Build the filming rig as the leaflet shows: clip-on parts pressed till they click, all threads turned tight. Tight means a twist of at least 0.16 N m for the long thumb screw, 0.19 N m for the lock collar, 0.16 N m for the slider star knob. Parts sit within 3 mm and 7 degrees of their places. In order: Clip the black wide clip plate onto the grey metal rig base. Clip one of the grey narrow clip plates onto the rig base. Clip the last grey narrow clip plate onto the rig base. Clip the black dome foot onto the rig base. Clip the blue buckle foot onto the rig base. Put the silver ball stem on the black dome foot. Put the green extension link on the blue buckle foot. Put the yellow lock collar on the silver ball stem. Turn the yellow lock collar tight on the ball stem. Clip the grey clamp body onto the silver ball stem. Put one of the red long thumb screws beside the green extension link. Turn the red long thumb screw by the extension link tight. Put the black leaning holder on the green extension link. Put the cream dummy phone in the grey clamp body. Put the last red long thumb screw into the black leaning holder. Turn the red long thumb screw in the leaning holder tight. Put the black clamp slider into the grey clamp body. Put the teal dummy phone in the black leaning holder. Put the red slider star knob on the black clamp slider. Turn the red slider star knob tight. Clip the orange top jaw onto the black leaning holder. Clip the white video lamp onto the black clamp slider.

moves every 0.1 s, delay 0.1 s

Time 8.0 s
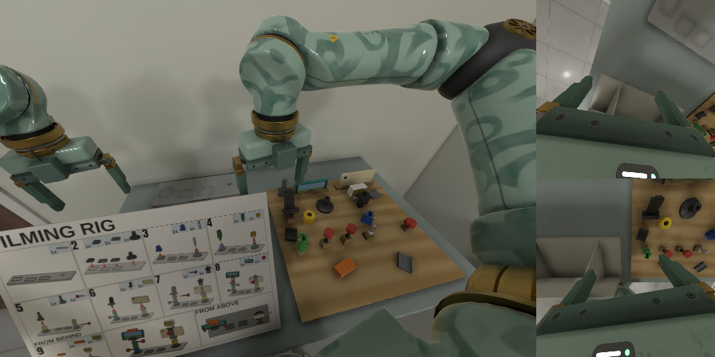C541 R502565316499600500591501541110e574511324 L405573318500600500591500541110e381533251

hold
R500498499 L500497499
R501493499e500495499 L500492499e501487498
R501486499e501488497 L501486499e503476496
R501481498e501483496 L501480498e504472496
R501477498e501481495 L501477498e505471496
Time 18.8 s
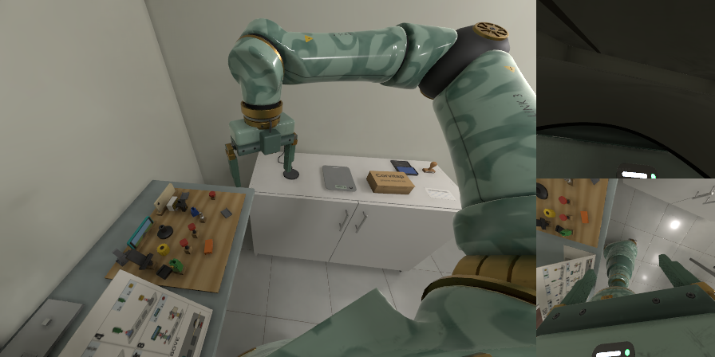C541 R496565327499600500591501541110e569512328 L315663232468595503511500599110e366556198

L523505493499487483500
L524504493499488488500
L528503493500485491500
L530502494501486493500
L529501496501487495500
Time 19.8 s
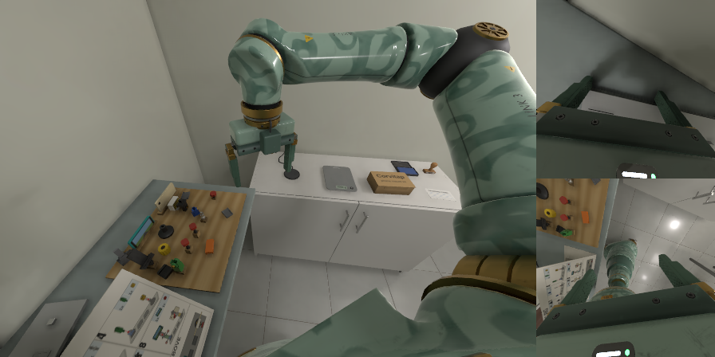C541 R497565327499600500591500541110e570512328 L331665227486599497485500599110e368553193

L528500502501488497500
L526500502501489498500
L519500503
L514500503
hold
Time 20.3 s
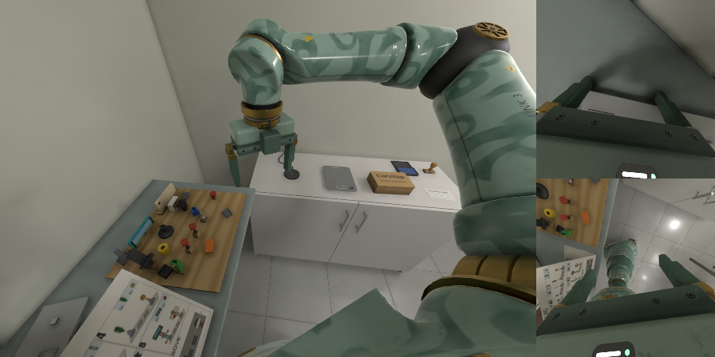C541 R497565327499600500591501541110e570512328 L339665227487599497474500597110e368552191

L509500503501495498500
hold
hold
hold
hold
L505490503
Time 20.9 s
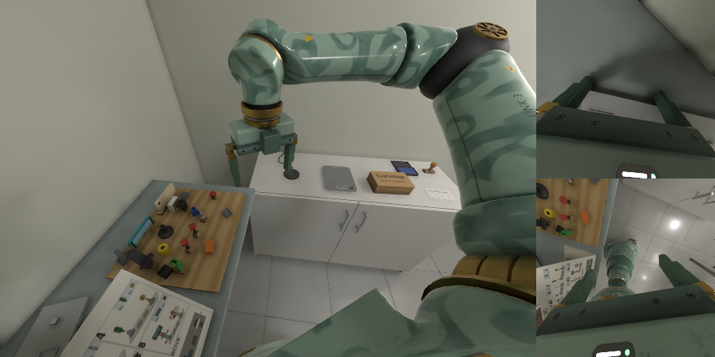C541 R497565327499600500591501541110e570512328 L339665227487599496473500596110e368552191

L504480504502497498500
L509478512501504498500
L516482521499512498500
L524486533498522498500
L531488542498531498500
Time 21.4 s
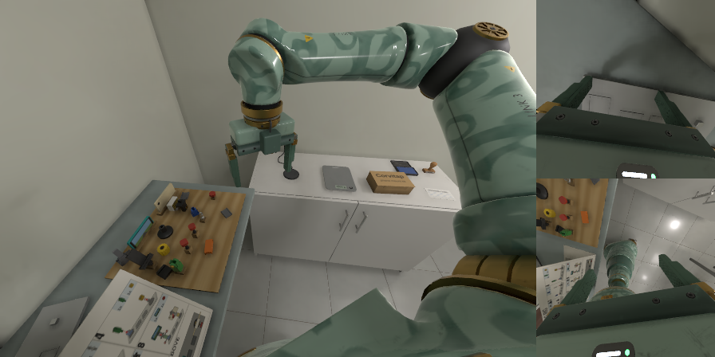C541 R497565327499600500591501541110e569512328 L343657232490599498481500598110e368549188

L535488546498535497500e495501524
L537488546497535497460
L537487546498535498460
L537489545498536497461
L536489546499536497500
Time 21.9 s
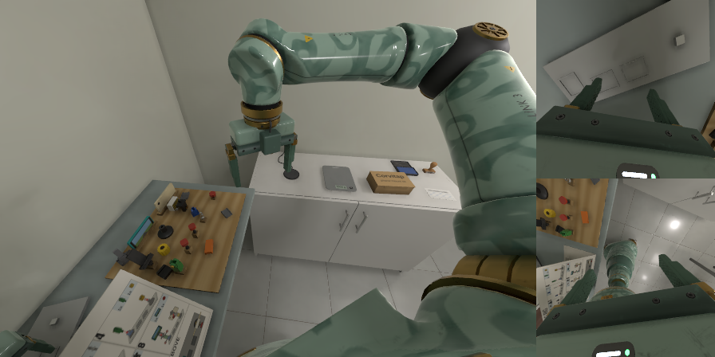C541 R497565327499600500591501541110e569512328 L362650256492600498544505590070e366550200

L536488547499535498500
L536488546499535498500
L536489546500535498500e506501543
L536489547500535498500
L536489546500536498500
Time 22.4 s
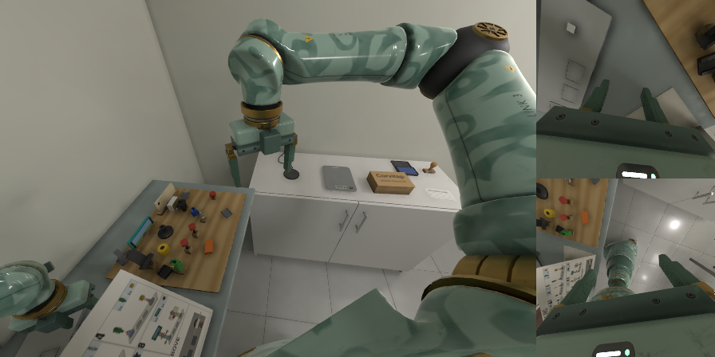C541 R497565327499600500591501541110e569512328 L382644282496600500591504541056e367552222

L536488546500536498500
L536489545500535498500
L534492542501531498500
L529496537501526499500
L518505523501516500500
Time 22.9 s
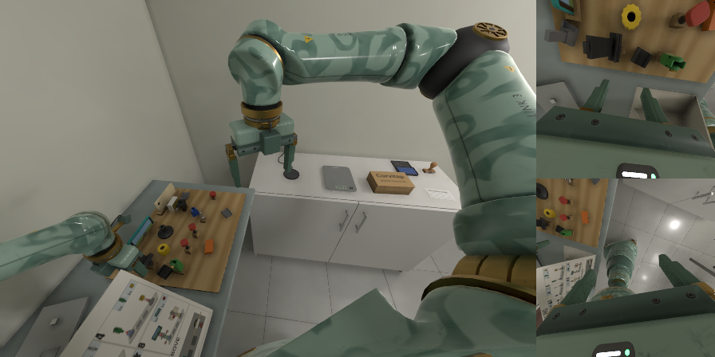C541 R497565327499600500591501541110e569512328 L402638307500600501597500476056e376554246

L508513510
L502510503
hold
hold
hold
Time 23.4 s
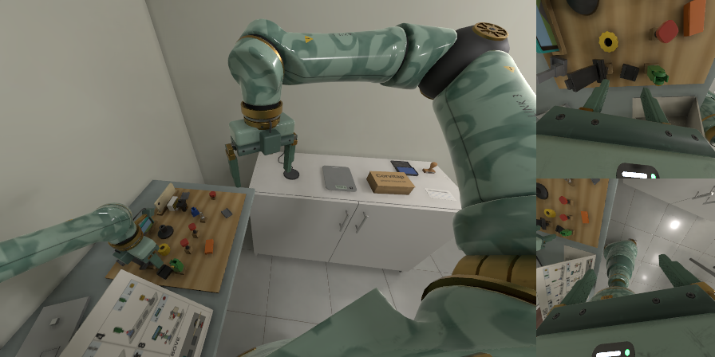C541 R497565327499600500591501541110e570512328 L407642314500600501593500462056e382558252

hold
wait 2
L504491497500503500500
L506485496499505500495
L505497496
L503512498499501500500
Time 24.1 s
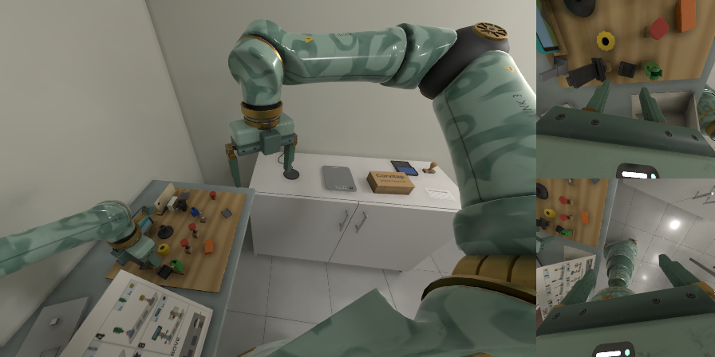C541 R497565327499600500591501541110e569512328 L409638313500600501591500459051e381556252

L501512499
hold
hold
hold
hold
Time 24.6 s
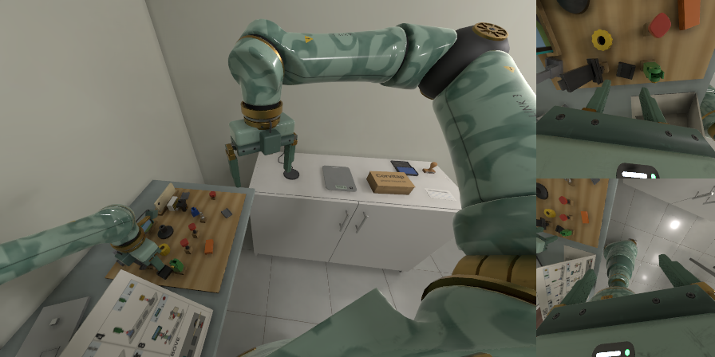C541 R497565327499600500591501541110e569512328 L409642313500600500591500458051e382558252

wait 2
L500504500500501501500
L501510500
L501516500
L500522500e506510503
L500526500
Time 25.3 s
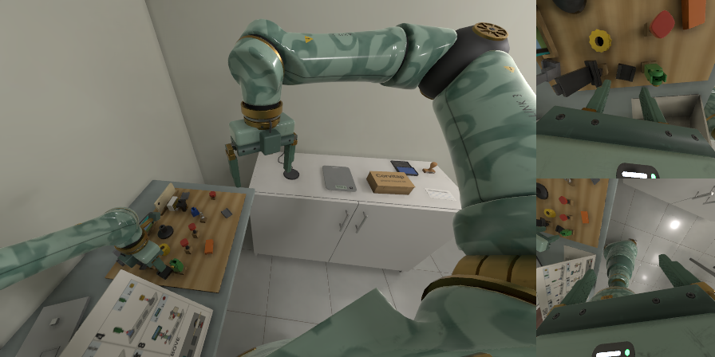C541 R497565327499600500591501541110e569512328 L409647313499600500591500457051e383561253

L500528499
L500526499
L500522500
L500513500
hold
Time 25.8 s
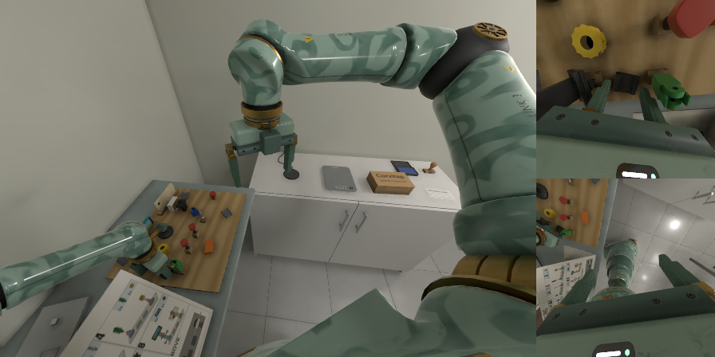C541 R497565327499600500591501541110e569512328 L409661313500600500591500458051e388569255

hold
hold
hold
L500500500500500500460
L500500500500500500460
L501499499500500500460
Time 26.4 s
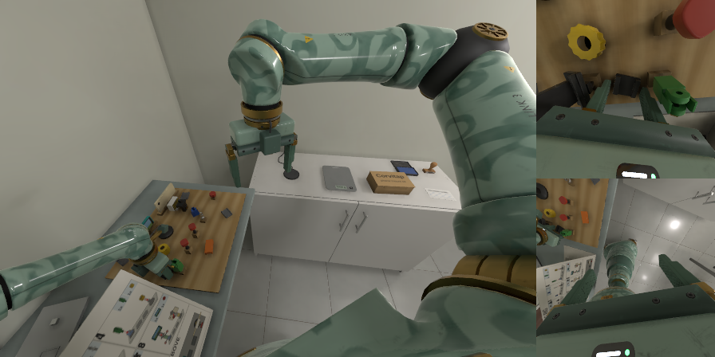C541 R497565327499600500591501541110e569512328 L409662313499600500590501457049e388569255

L500499499500500500490
L500500500501500500490
L500500500501500500490
L500499499500500500500
hold
